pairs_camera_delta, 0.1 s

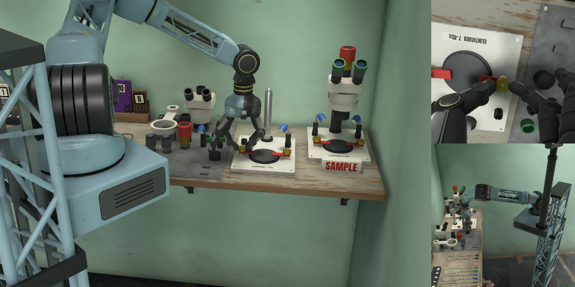R 85 2 1550, 0 91 42, -100 -3 7, 20, tips 0 -24 175, 30 95 176, 0 20 177, -30 95 176. Base. Camera 717, -1 -90 -43

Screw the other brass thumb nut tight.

position x=+0 y=+0 z=+0 rotation rx=+0.0 ry=-1.8 rz=-0.9 grip=-14 thumb thumb_x=+0 thumb_y=+2 thumb_z=-1 index index_x=+0 index_y=+0 index_z=+0 middle middle_x=+0 middle_y=-4 middle_z=-1 ring ring_x=+0 ring_y=+0 ring_z=+0 | base forward=+0 left=+0 turn_left=+0.0
